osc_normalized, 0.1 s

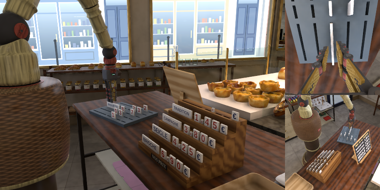R 570 253 80, 1 1 -100, -99 -13 -1, 21. Base. Camera -116 -1021 473, 56 79 -25, 81 -58 -2

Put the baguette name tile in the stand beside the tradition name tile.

[0.000, -0.007, -0.036, 0.000, 0.000, 0.000, 0.68, 0.000, 0.000, 0.000]
